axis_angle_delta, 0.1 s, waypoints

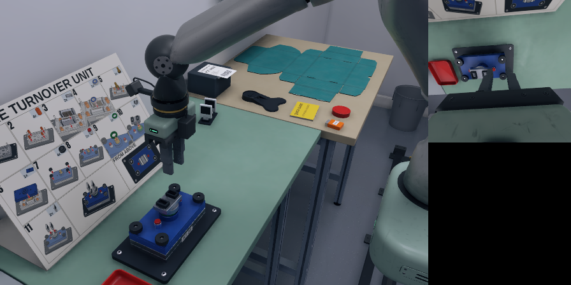R 533 276 997, 0 0 -100, 2 -100 0, 29. Base. Camera 157 808 1467, 39 -74 -54, -88 -48 1

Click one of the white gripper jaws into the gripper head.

position: 2.7 -7.3 -0.9; rotation: 0.01 0.07 -1.00 2.0
base: 0.0 -0.1 0.0
